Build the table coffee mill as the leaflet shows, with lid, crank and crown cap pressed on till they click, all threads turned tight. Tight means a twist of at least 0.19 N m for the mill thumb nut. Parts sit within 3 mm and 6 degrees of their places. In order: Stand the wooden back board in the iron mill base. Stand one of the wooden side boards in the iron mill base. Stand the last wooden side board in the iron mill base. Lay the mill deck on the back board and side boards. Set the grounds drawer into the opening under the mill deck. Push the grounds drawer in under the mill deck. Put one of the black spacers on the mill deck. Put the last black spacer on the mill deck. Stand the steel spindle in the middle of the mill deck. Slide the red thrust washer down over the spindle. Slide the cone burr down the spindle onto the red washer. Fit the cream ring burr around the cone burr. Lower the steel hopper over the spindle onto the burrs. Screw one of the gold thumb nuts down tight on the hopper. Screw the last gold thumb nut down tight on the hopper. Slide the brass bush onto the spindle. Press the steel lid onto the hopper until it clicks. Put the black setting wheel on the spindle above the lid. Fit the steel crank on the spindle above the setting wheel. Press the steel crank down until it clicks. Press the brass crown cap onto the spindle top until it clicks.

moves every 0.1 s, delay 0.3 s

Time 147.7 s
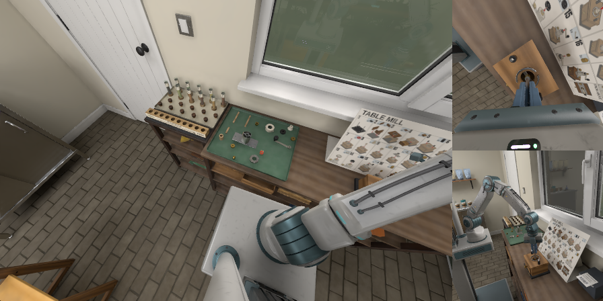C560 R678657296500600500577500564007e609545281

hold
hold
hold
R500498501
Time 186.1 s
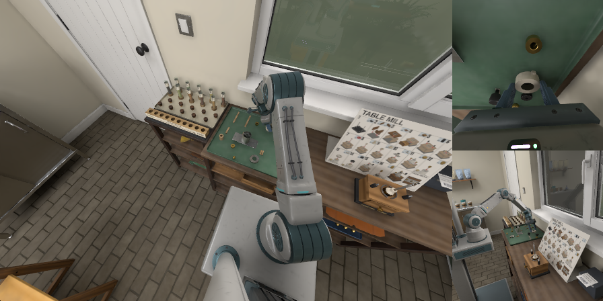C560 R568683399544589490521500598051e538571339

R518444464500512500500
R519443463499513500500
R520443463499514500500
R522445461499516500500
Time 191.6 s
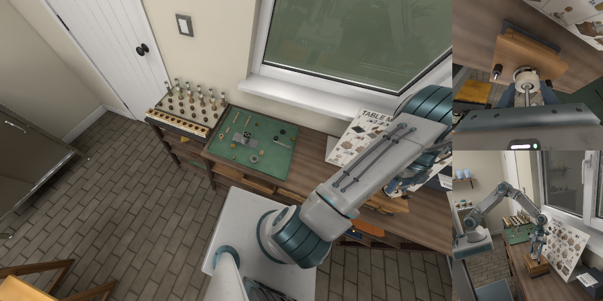C560 R678662295506589454599500512051e605558306

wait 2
R500502500
R500504501
R500506501
R499505501
R499503500
hold
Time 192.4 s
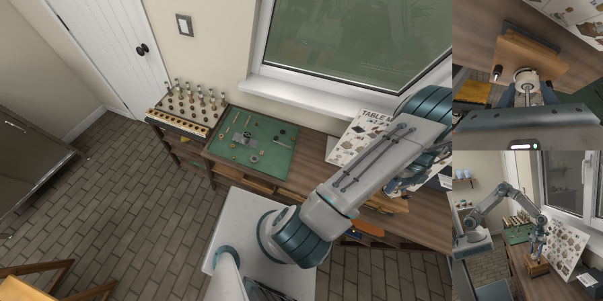C560 R678662295506589455599500513051e605558306

hold
R500502500
hold
R501501500
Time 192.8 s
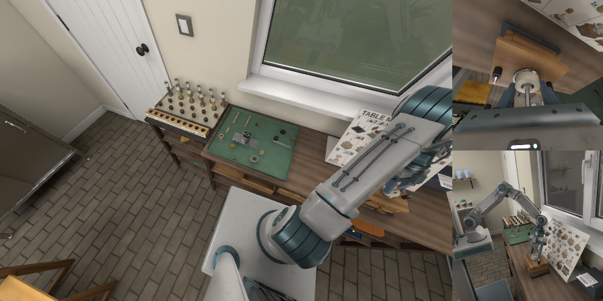C560 R679663295507589454599499513051e605558306

R501501501
R500501501
R498501501
hold
R497501500
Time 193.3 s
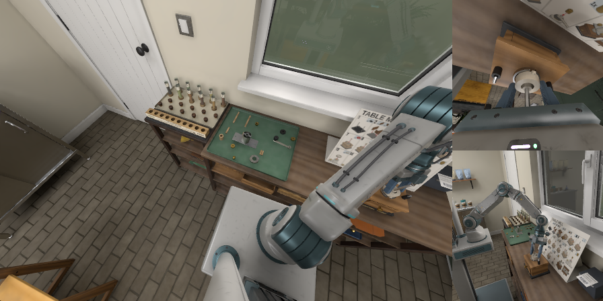C560 R679663295506589454599500512051e605559306

R498501499
R499501498
R501500498
R501500498
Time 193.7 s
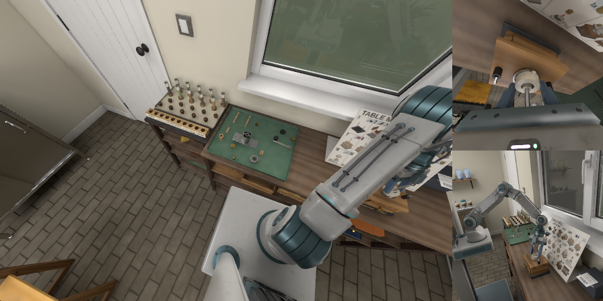C560 R678663295506589455599499513051e605558306

R502500499
R502500500
R501500501
R500500501
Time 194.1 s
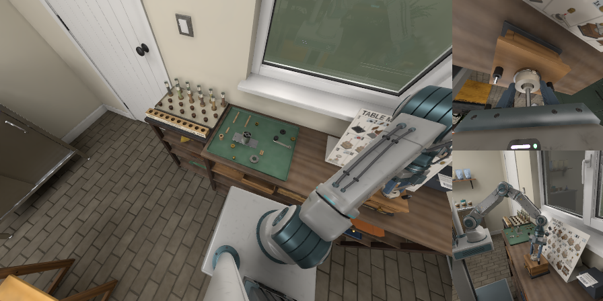C560 R678663295506589455599500513051e605558306

hold
hold
R500500500
R500501500
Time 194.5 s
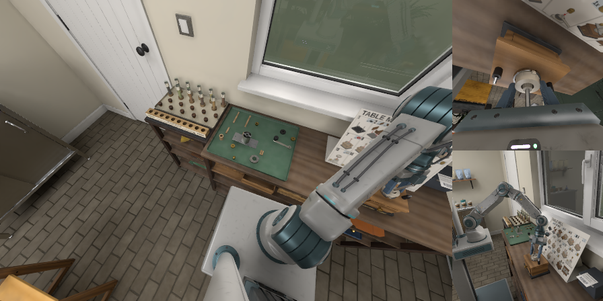C560 R678664295506589454599500512051e605559306

hold
hold
hold
R500504500
R500507500
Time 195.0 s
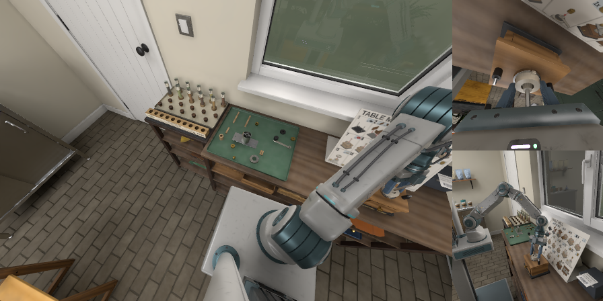C560 R678664295506589455599500513051e605559306

hold
hold
R500504500500500500517
hold
hold
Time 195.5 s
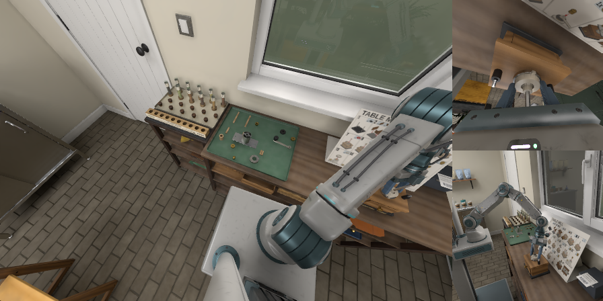C560 R678665295506589454599500513051e606560307

R500499499
R500497499
R500490500
R499481500
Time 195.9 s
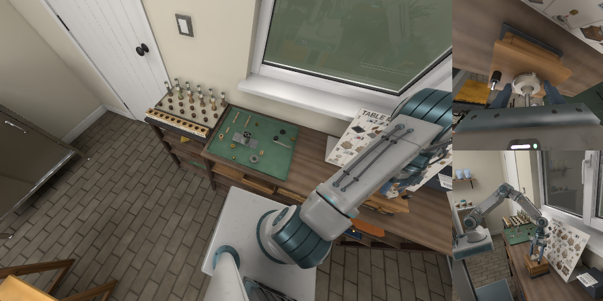C560 R678666295505589454599500513068e606560307

R499468501
R500460500
R500457500e486481493
R499460500
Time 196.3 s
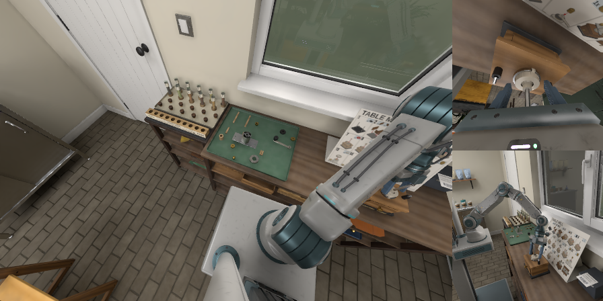C560 R678664295506589454599500513068e605558306

R499468501
R499475501
R495483503
R490488506
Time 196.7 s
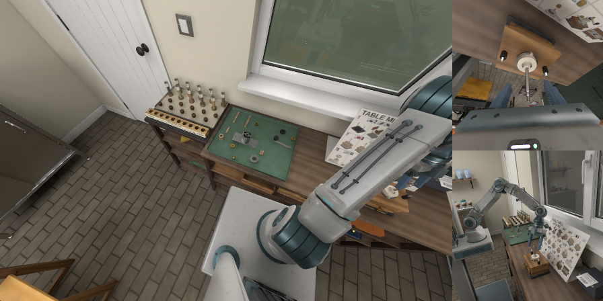C560 R678646295506589454599500513068e600550303

R480495511501500500500
R472499516502500500500
R459500524503500501500
R449500530503500501500
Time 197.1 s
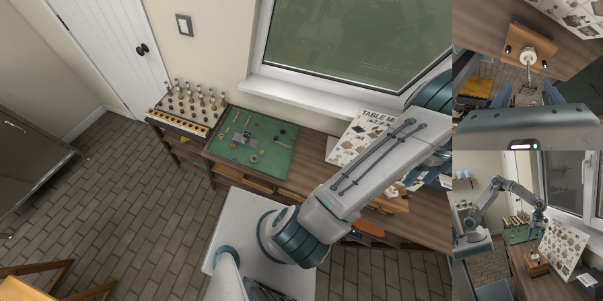C560 R676638296506589454599500513068e596546301

R443500534504500501500
R440501535504500501500
R440501535505500501500
R440501535505500501500
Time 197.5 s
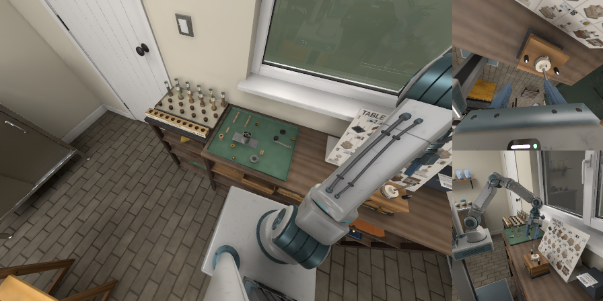C560 R661638305506590458599500513068e586540301

R440500535506501501500
R440500535506501501500
R440501535506500502500e472491497
R440501536506500502500
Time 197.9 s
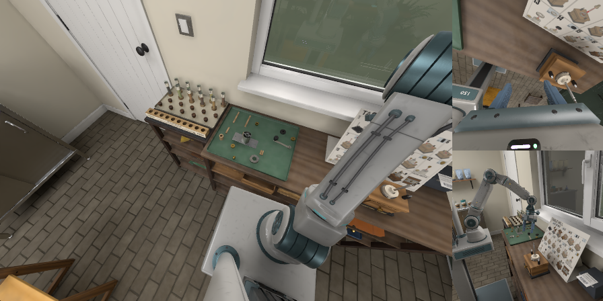C560 R637638319505593464599499513068e573533300

R440500536506500501500
R441500536506500501500
R441500535506500501500
R441502536506500501500
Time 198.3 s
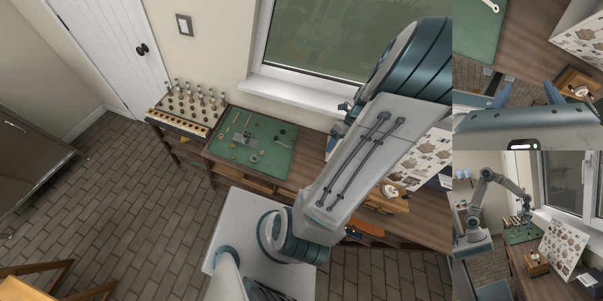C560 R613638334504596472599500513068e562529298

R440505535506500501500
R441509535506500501500
R443516535506500502500
R445522534506500501500
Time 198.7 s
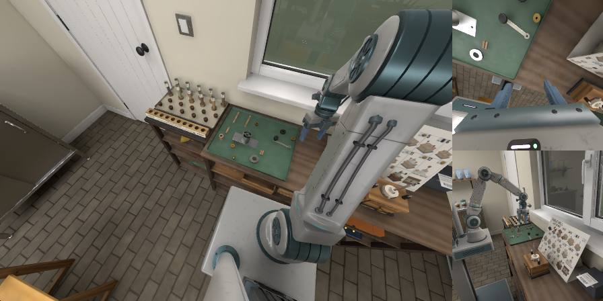C560 R591638346503598479599499513068e553527297

R447528532506500501500
R448532532506500501500
R449534531506500501500
R451534530505500501500e476522527
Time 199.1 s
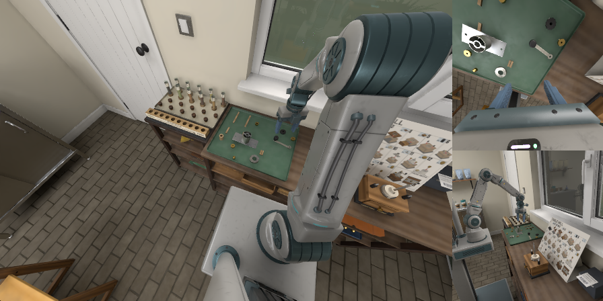C560 R565644362502599488599500512068e547530303

R455531527504500501500
R461528524504500500500
R469522520
R475518515503500500500
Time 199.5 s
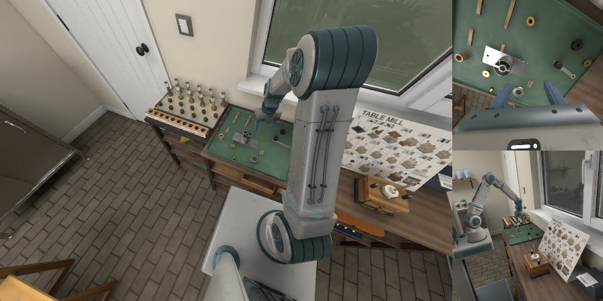C560 R544658374501600495599500513068e538538313

R482513511
R487509507
R494504504
hold
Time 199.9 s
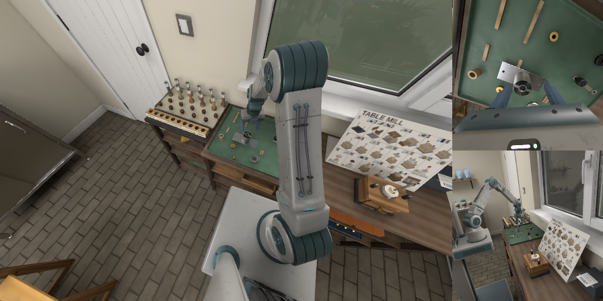C560 R530667383501600499599500512068e531546321

hold
hold
hold
R501501494501500502500
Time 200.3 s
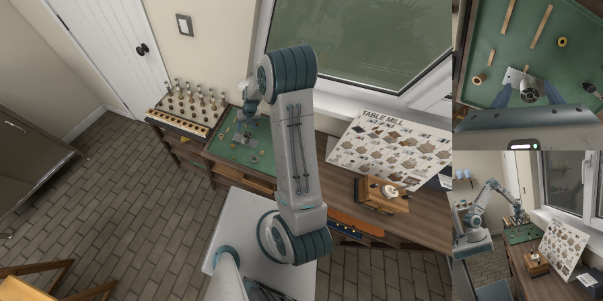C560 R526670385500600500599500512068e529548322

R503504487502499504500
R505506482504499505500
R504509483504499505500
R502513487
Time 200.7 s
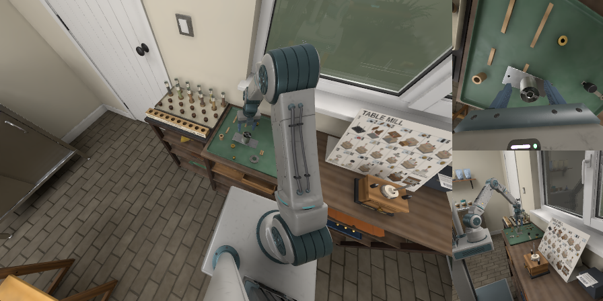C560 R527670383499600501599501512068e529548322

R501518493501500502500
R499517497500500501500
R500513499
R500506500
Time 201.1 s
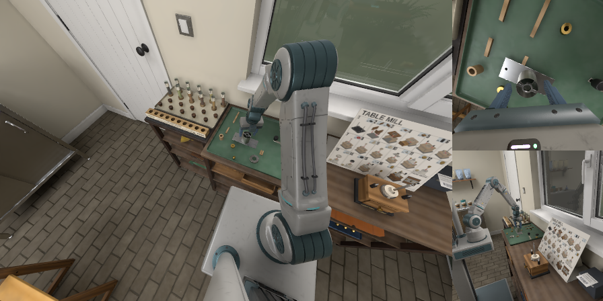C560 R528675377493600505599506514068e535545321

R500503500
hold
hold
hold
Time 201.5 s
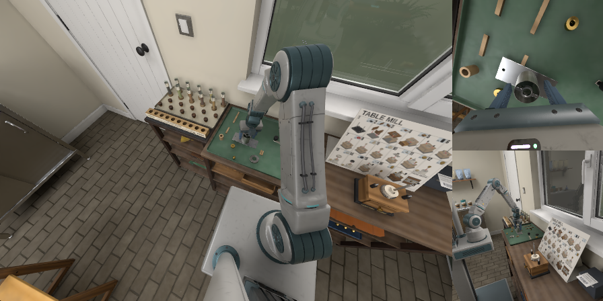C560 R528679377492600505599507514068e535548323

R500499500500500500460
R500499500500500500460
R500500500500500500460
R500500500500500500490
R501496500500500500490
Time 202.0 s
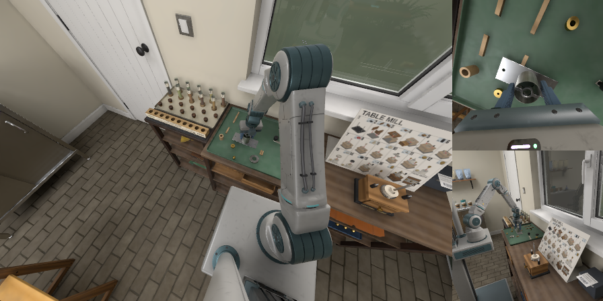C560 R528679377492600505599507514046e535548324

R504488499500500500490
R511477495
R521468489
R532460484
R539453481
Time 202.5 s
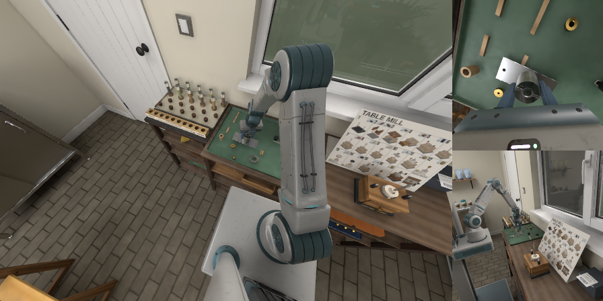C560 R528678377493600504599507514047e536547322

R543450479499500499500
R544449478
R544449478
R545449479
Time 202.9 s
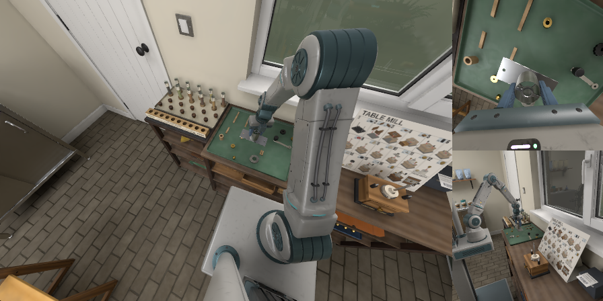C560 R540663371493600505599507514047e542536311

R546451478499501499500
R548454477
R552461475499500499500
R558471473
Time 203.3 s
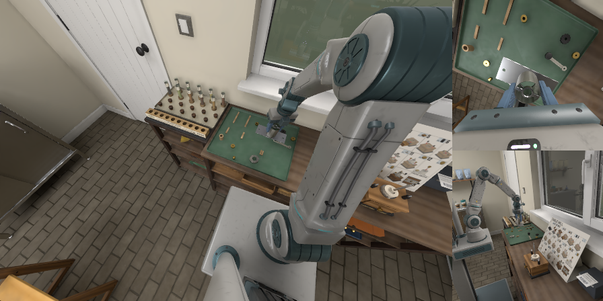C560 R557642363494600504599505514047e549526294

R561482472500500499500
R562491471500500498500
R563496470
R564498470499500498500
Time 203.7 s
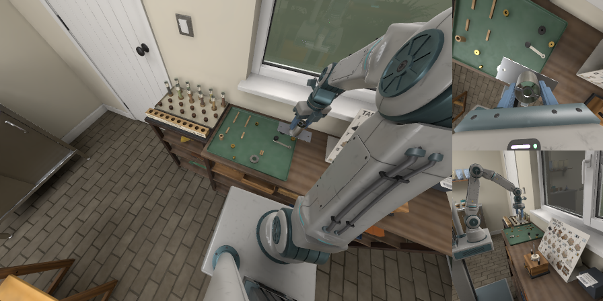C560 R579627353495600503599504513047e553521281

R564499470
R563500470499501499500
R564500470500501499500e520507510
R564501470
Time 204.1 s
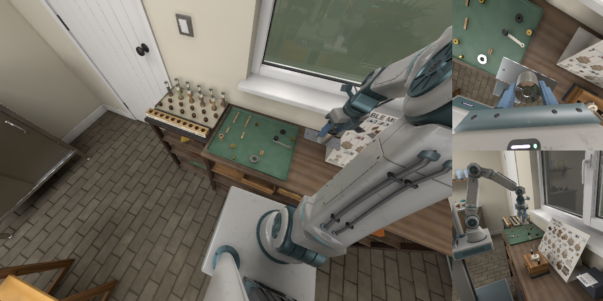C560 R601624342497600503599503513047e559521279

R564501470499500498500
R564502470
R564503470500500498500
R562504470
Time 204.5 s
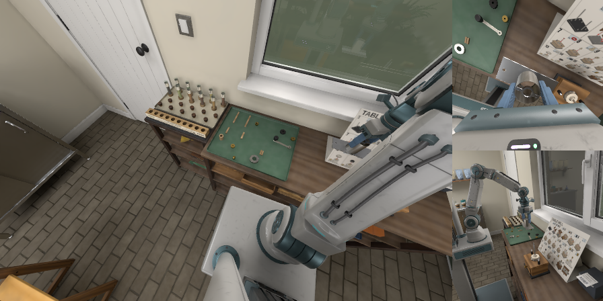C560 R630624328498600502599502513047e567524283

R559504472500500498500
R553503475
R545503479
R537502482
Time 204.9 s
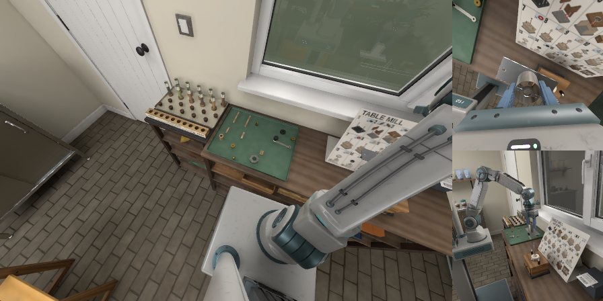C560 R656626316499600501599500513047e581529286

R528501487
R520500491499500499500
R512500495
hold
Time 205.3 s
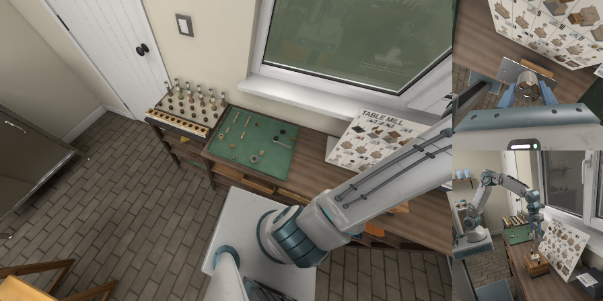C560 R675628307500600501599500513047e594537287

hold
hold
hold
hold
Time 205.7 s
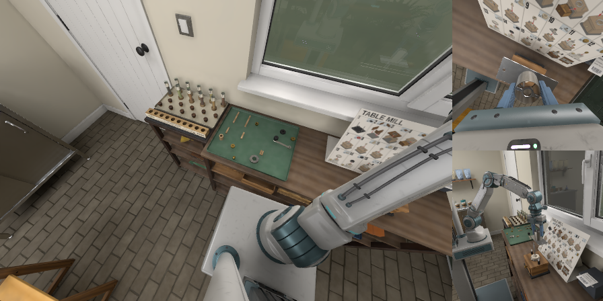C560 R681628304501600500599499513047e598539287

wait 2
R498500494
R496501488501500500500
R495501482
R494500481
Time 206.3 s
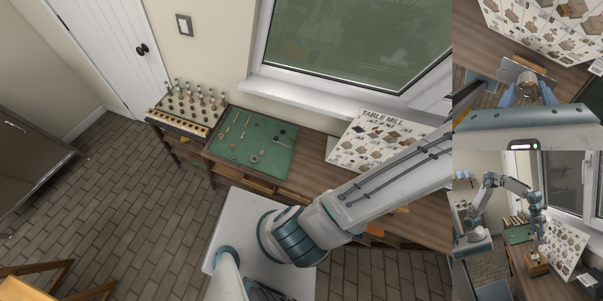C560 R680628304501600500599499513047e598539287

R496500484
R497501489
R498504494
R499508498
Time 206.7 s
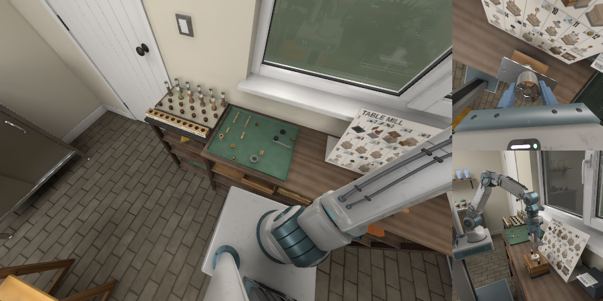C560 R679629299501600501599499513047e597537284

R500515500
R500521500
R500527500
R500528500
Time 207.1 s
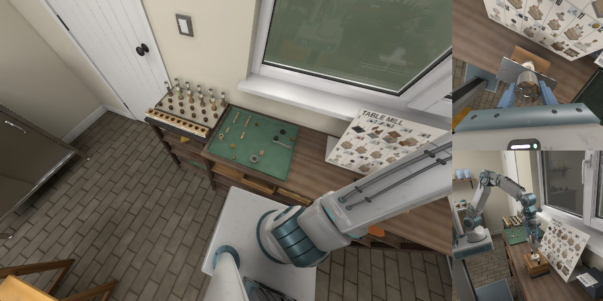C560 R678631295501600501599499513047e597537282

R500528500e510511508
R500526500
R500520500
R500514500
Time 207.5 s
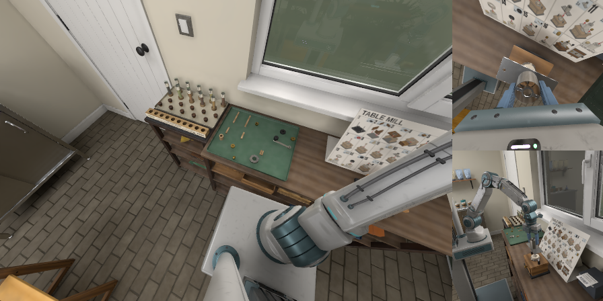C560 R678641295501600501599499513047e600540284

hold
R499502500
hold
hold
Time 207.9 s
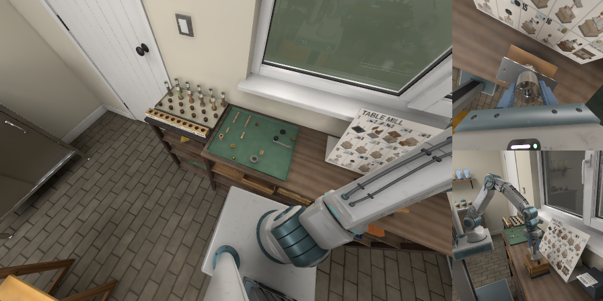C560 R678650295501600501599499513047e603543286

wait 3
R500501500
R500503500
R499505500
R499504500
R499502500
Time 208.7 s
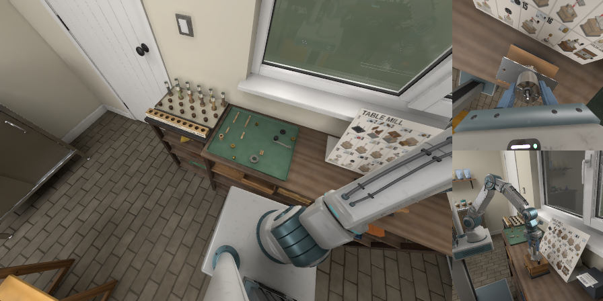C560 R678651295501600501599499513047e604543286

hold
hold
hold
R500503500
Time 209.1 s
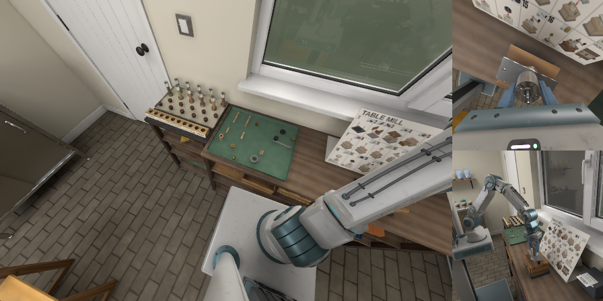C560 R678653295501600501599499513047e604544287

R500506500
R500509500
R500507500
R499504500
R499503500
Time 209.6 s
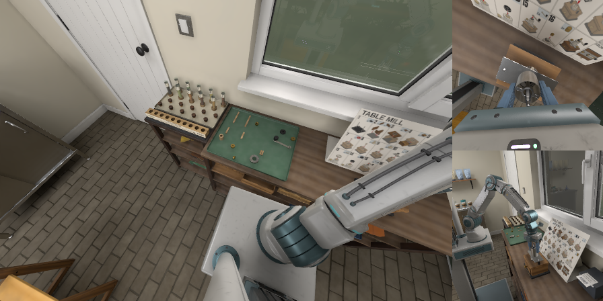C560 R678655295501600501599499513047e605545287

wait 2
R500504500500500501510
R500504500500500501509
hold
R499499500
